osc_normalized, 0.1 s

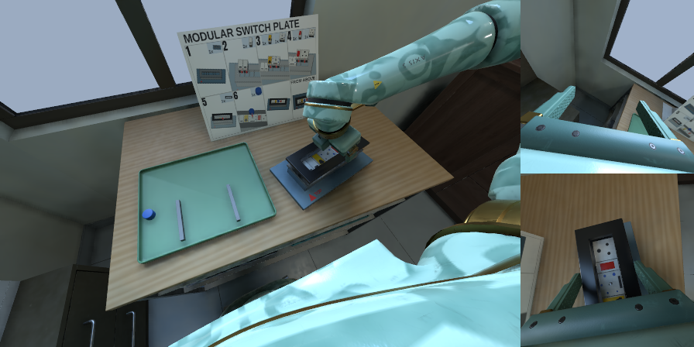R 426 -340 830, 11 -51 -85, -98 -20 -1, 93. L 386 428 1150, 81 18 -56, 27 -96 9, 110. Base. Head -23 57. Camera 210 -27 1189, 50 -21 -84, -39 -92 0

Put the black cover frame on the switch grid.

[-0.002, -0.006, -0.019, 0.000, 0.000, -0.014, -0.51, 0.000, 0.000, 0.000, 0.000, 0.000, 0.000, -1.00, 0.000, 0.000, 0.000, 0.000, 0.000]
